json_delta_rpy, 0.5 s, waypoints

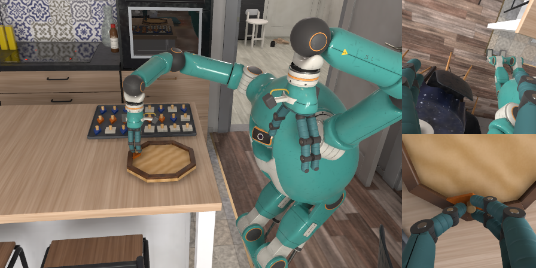R 581 -124 45, 1 3 -100, 37 93 4, 5, tips 0 -12 146, 12 10 147, -12 10 148. L 336 425 321, 0 0 -100, 0 -100 0, 126, tips 0 75 145, 12 -74 147, -12 -74 147. Base. Camera 752 968 702, -31 -82 -48, -94 34 3

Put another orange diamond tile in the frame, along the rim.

{"right": {"position": {"x": -8.9, "y": -14.0, "z": 34.0}, "rotation": {"roll": -0.1, "pitch": -0.4, "yaw": -0.7}, "grip": 0.19, "thumb": {"thumb_x": 0.0, "thumb_y": -8.9, "thumb_z": -1.0}, "index": {"index_x": 0.0, "index_y": 10.3, "index_z": -1.0}, "middle": {"middle_x": 0.0, "middle_y": 10.2, "middle_z": -1.0}}, "left": {"position": {"x": 0.1, "y": -0.1, "z": 0.1}}, "base": {"forward": -0.1, "left": -0.2, "turn_left": 0.0}}
